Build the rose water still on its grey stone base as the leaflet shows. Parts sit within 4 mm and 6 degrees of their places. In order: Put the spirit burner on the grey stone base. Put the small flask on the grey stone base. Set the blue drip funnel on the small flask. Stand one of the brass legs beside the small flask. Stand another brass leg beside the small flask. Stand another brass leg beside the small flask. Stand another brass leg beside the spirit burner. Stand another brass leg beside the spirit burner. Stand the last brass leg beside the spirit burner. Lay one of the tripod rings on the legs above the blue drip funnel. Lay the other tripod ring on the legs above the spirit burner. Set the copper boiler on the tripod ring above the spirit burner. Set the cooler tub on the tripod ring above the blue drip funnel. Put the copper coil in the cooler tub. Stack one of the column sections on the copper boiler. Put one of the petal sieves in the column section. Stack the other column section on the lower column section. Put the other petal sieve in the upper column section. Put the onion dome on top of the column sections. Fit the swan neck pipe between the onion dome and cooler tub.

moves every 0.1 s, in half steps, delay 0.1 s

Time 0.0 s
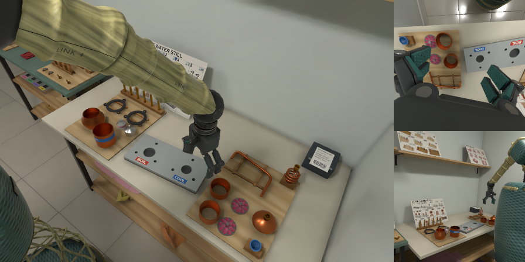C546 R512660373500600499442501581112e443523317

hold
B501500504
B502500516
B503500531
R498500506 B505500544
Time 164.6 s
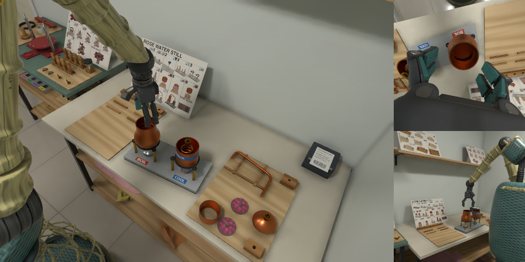C546 R464658425500600500454500589090e432512350

R590502446500504500500
R591516443e556510469
R591520443499504498495e556512473
R590520441e552514475
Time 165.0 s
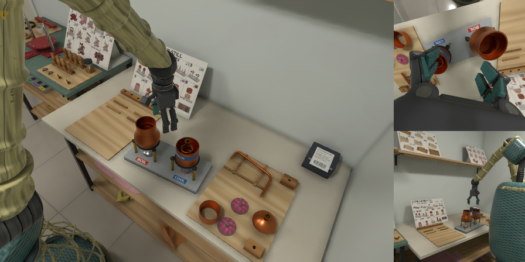C546 R483658413499600500456499590086e444514341

R591520443499504498497e551516476
R591520443e551518478
R591520443499502498497e551518478
R591520443499504498500e551520476
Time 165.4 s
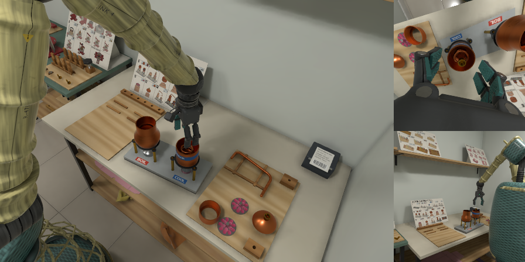C546 R503663400499600501458499591078e456518334

R591520443498504496497e550522474
R591520443e548524475
R591518443499504498497e548526475
R589522444e551528476
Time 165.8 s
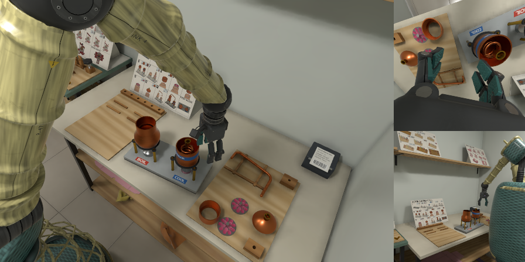C546 R523667387499600500460499592072e468523327

R589526444499504498497e551532478
R586538447e556538482
R577552451499502498500e559544490
R565572459499504498500e562548501
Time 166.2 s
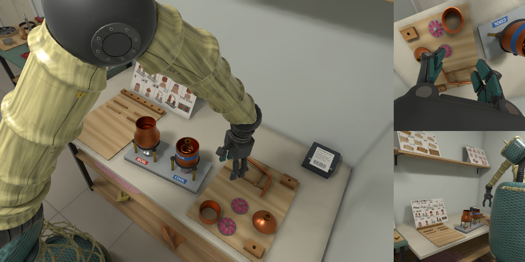C546 R542674375499600500463499593068e481532322

R550586469499504498495e560554513
R531592480e555554522
R517590488498502496500e549550527
R505578496e538542527
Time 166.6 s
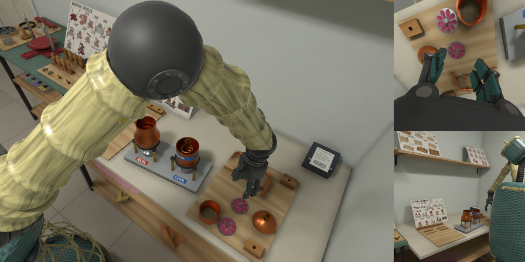C546 R552693369499600500465500594063e494543325

R499562498501502497500e528534525
R498542501e519524518
R498524501
R498510501
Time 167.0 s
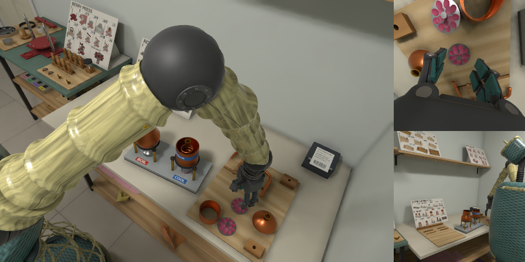C546 R553706369500600500466500594063e498549329

hold
hold
hold
hold
R499510498500500500488
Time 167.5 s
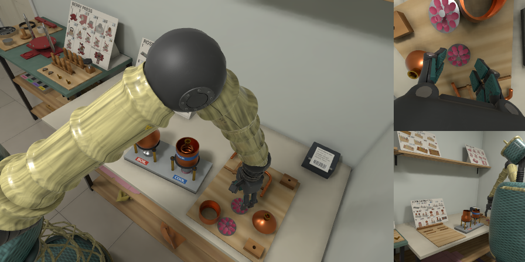C546 R553706369500600500466500594063e499549329

R501522497500500500472
R502534499
R502538499500500500484
R499534498
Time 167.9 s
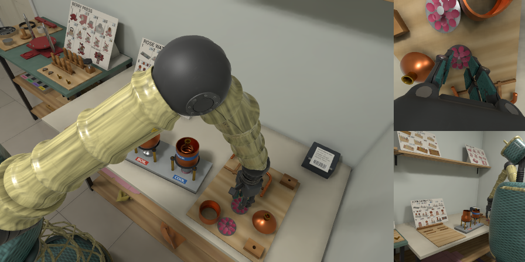C546 R553713368500600500466500594034e502554331

R498524501
R498516501
R498512501
hold
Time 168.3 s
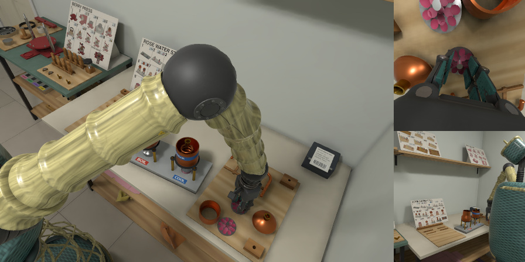C546 R553718368500600500466500594034e504557333

hold
R497498499500502500466
hold
hold
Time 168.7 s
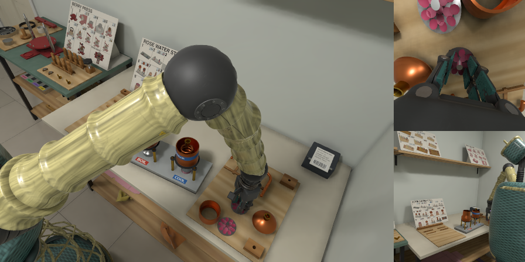C546 R553718368500600500467500594005e504557333

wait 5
R498498501
hold
hold
R498480501
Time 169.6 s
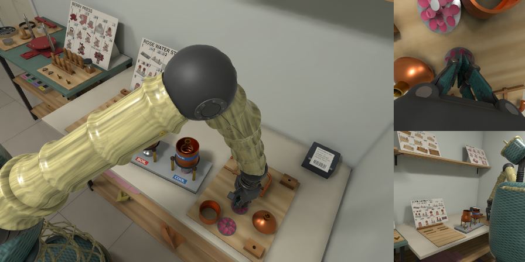C546 R553718368500600500467500594004e504557333

R500458500
R498430501
R498410501
R496398502e452442466
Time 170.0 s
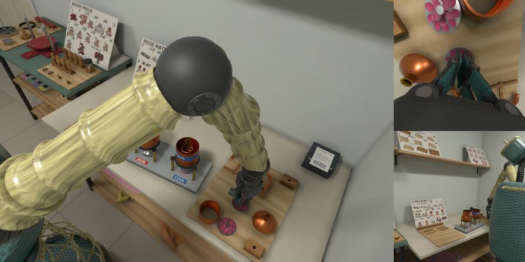C546 R553707368500600500467500594004e497548329

R492396506e451444467
R480398513e444442476
R466404522
R449416533
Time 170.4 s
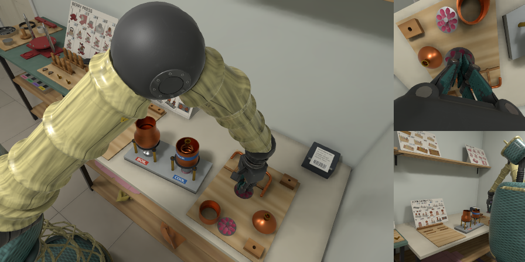C546 R550685370500600500467500594004e485535323

R436428543
R425446548
R418460553
R413468555e449468522
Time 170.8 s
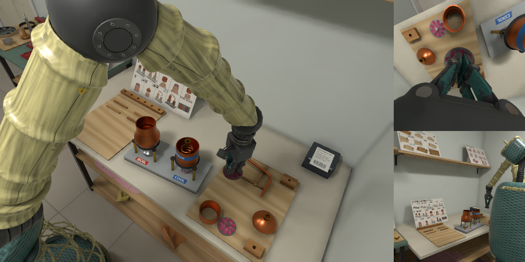C546 R535671379501600500467500594004e471525328

R411474556501498502500
R413476556
R413478556
R411476556
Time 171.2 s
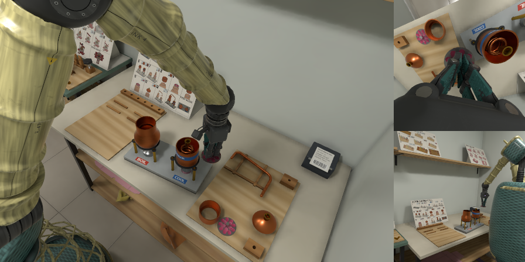C546 R516665391500600500466500594004e458519334

R411476556
R411476556e449482522
R414476557e450484520
R413478556e448486521
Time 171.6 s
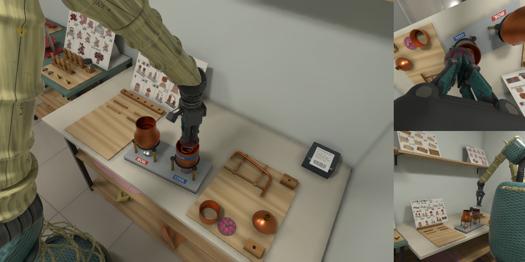C546 R497660404501600500466501594004e445514340

R413478556e448488521
R411476556e448488521
R411478556e449490522
R420494552e457496527
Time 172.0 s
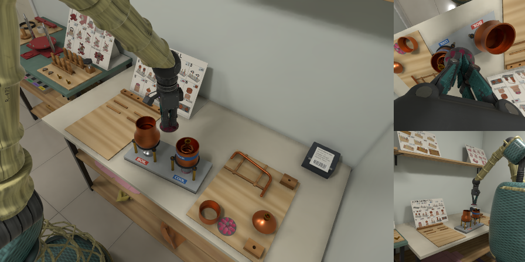C546 R478655416501600500466501594004e432511346

R430512546e471504534
R453530532e492508536
R474542516e509512535
R492538506
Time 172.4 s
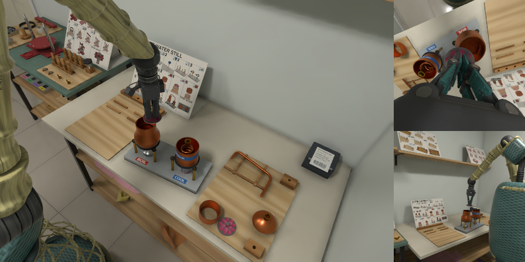C546 R465658424500600499466501594004e428512354

R498526501
hold
hold
hold
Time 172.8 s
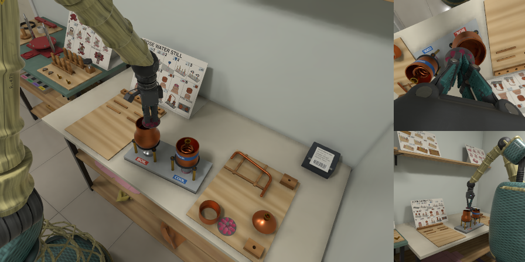C546 R464663424500600500466500594004e430514356

hold
hold
hold
R493504503
R486508508
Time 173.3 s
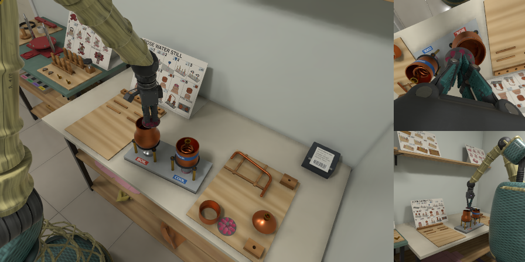C546 R464663425500600500466500594004e430514357

R483510512
R481510512
R481510511
R482510510
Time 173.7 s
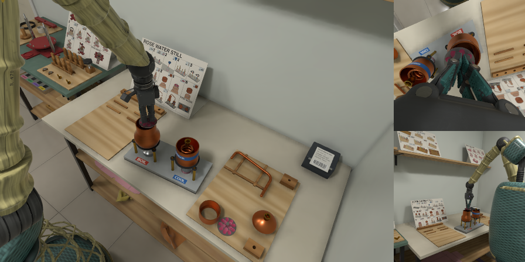C546 R460666427500600500466500594004e428515360

R488510507
R491508504
R495510502
R498512501
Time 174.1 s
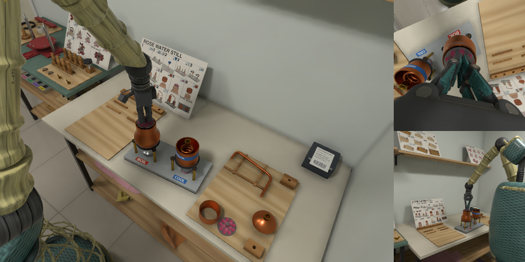C546 R458668428500600500466500594004e427515363

R500518500
R500524500
R500524500
R499522498
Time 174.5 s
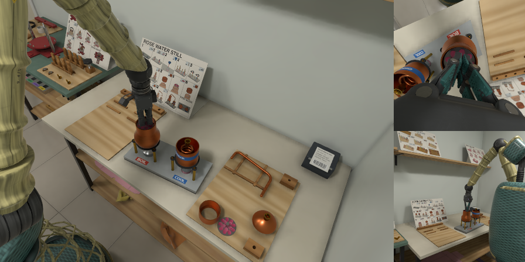C546 R458673429500600500466500594004e429517366

R497520499
R498516501
R500512500
R500510500
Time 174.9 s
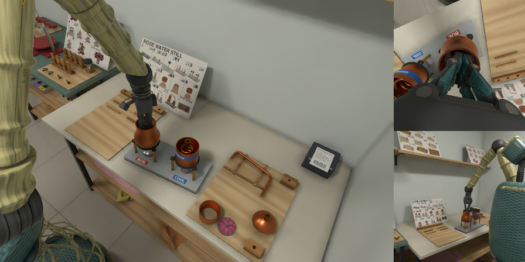C546 R458677429500600500466500594004e430519369

hold
hold
hold
R500500500
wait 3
R500500500500500500510
R500502500
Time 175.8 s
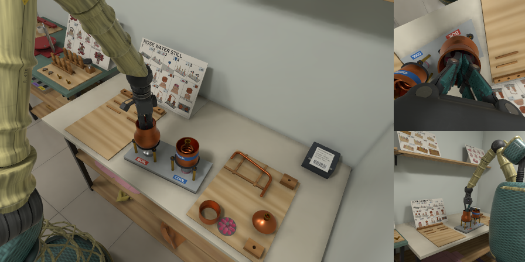C546 R458677429500600500466500594004e430519369

hold
R498502501
hold
hold
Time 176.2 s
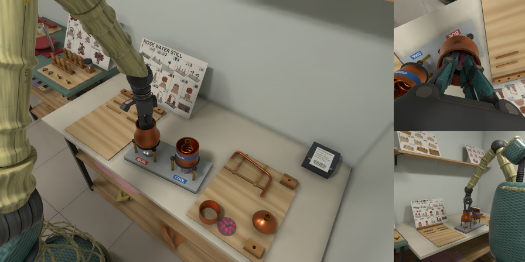C546 R458678429500600500466500594016e431519370

R499482498
R499462498
R503436497
R509420492500500500509
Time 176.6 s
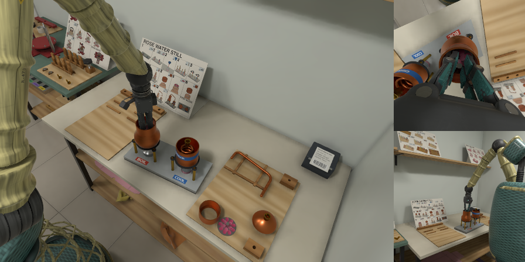C546 R458672428500600500466500594016e428516364

R527426471
R547446449498500501514
R563476435
R569504428500500500508
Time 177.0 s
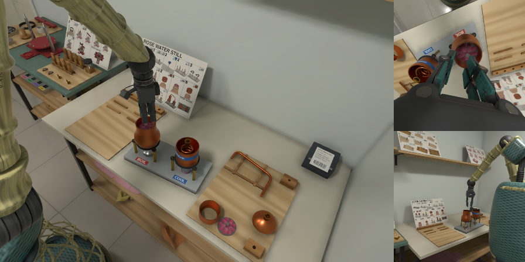C546 R466658420500600500466500594033e429511348

R568516427
R568518427499500498509e545504463
R569518424e547506462
R570518426497500499508e543506464
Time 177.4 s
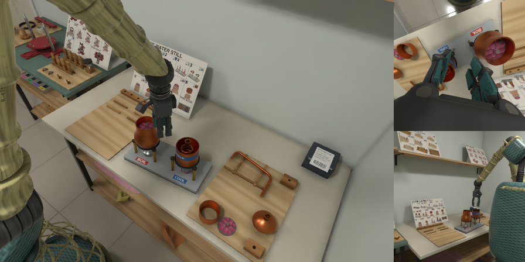C546 R483661402499600501466499594049e440512338

R570518426
R570518426499500498509
R570518426
R570518426499500498508
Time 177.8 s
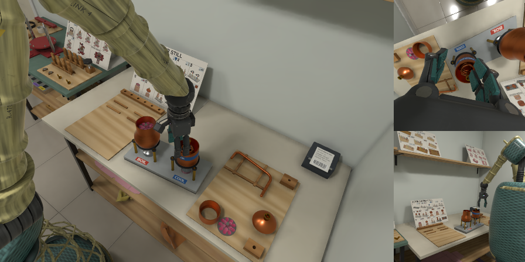C546 R496665388499600501466499594066e450514329

R570520426
R570524426497500497509e542516466
R565536430e548522475
R561550434499500498509e555528485
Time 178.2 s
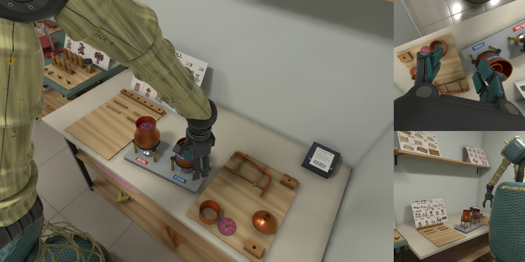C546 R511670371499600500466500594082e461518320

R550568445e562534501
R540580456499500498507e566542517
R527584471e563544529
R514582483499500498504e557544536
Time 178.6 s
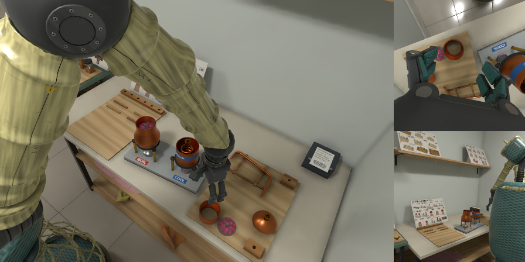C546 R521685360499600501466499594097e475527321

R506570493e547538538
R501554497e534532533
R500536500e521522523
R498522501499502498500e514514516
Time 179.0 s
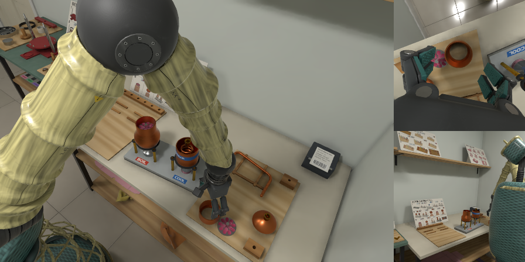C546 R523700359499600500466500594100e483534328

R498510501
hold
R499500498
hold
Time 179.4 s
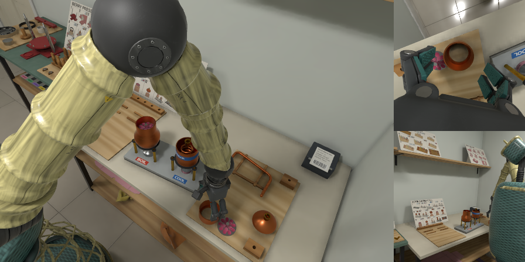C546 R523702359500600500467500594100e484535329

hold
hold
R499512498
R498526496
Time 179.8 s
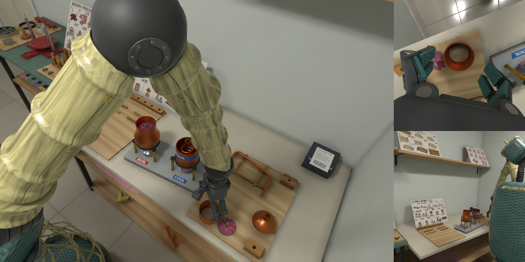C546 R523703358500600500466500594100e485536329

R498540496
R498548496
R499542498
R500534500
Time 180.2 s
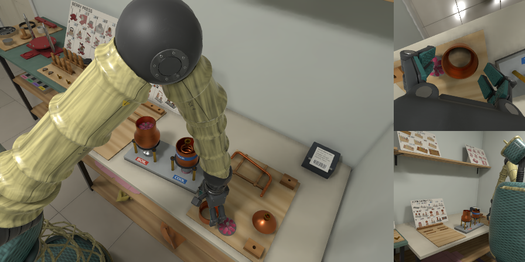C546 R523712358500600500466500594100e491542334

R498524501
R498516501
hold
R497500499
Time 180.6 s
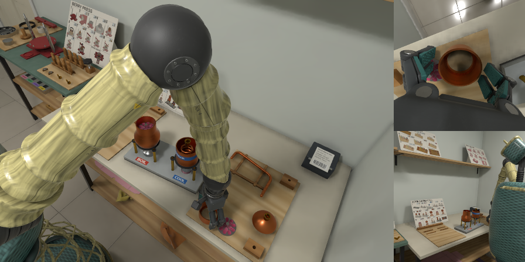C546 R523716358500600500466500594100e493545336

R497498499500500500467
hold
hold
hold
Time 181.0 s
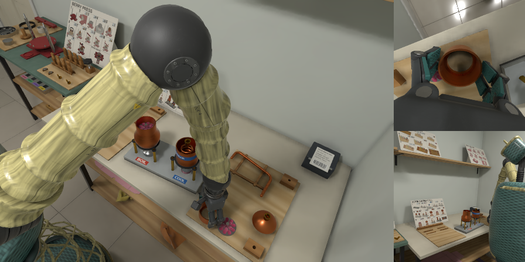C546 R523716358500600500466500594078e493545336

hold
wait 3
R500480500
R500456500
R498426501
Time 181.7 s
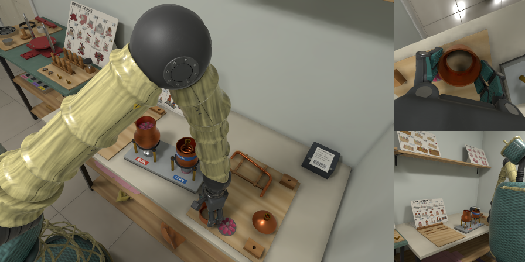C546 R523714358500600500467500594078e490542333

R496404502
R496392506
R491392510e429440448
R483396521e427444458
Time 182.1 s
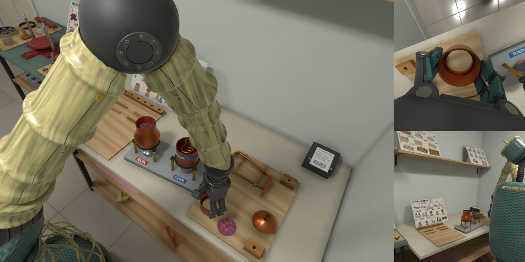C546 R522693358500600500467500594078e476528323

R471402533e425450474
R456414550
R444428562500498500500
R435444572
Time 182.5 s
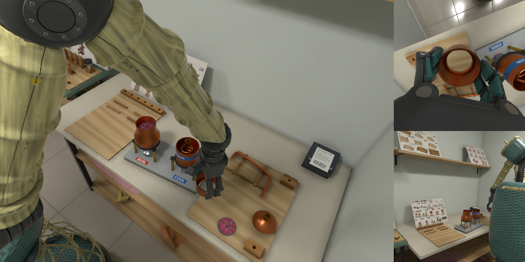C546 R515673367500600500467500594078e459517321

R431458576
R430466579e454482529
R428470580
R428470580
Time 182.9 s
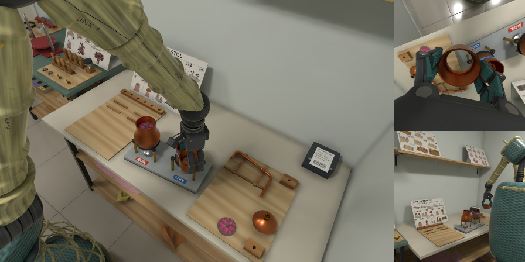C546 R500663383501600499466501594078e447513329

R426470580
R426470580
R428470580
R428470580e463494525
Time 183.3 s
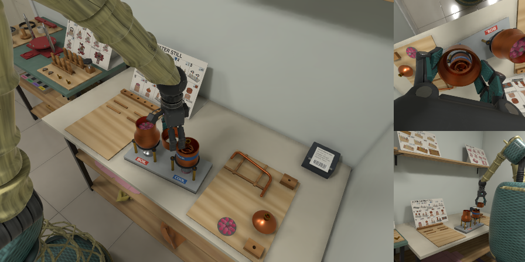C546 R484657400501600499466501594078e434510338

R427474578
R430486574
R438500568
R456524550
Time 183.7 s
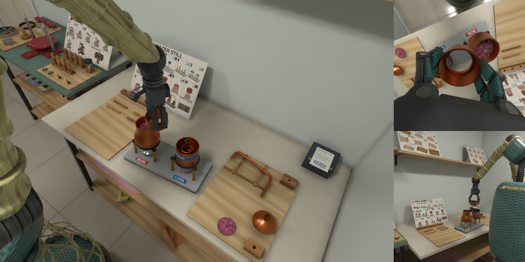C546 R469653417501600499466501594078e426510346

R476542526
R491538510
R499526503
hold
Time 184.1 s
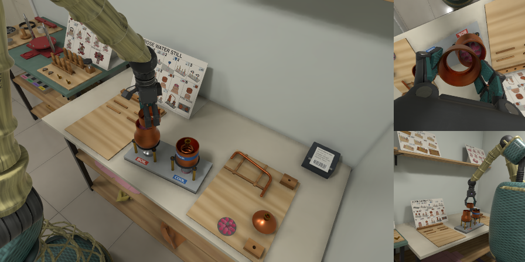C546 R464660422500600500466501594078e427512353

R498502501
hold
hold
hold
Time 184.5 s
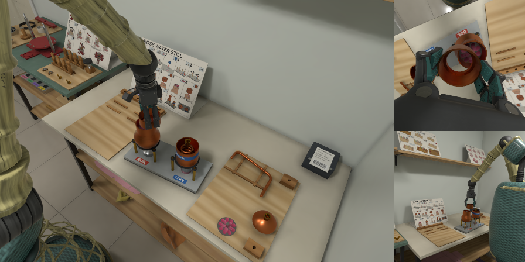C546 R464661422500600500466500594078e428512354

hold
R493502505
R488506512
R484510518
R482512519
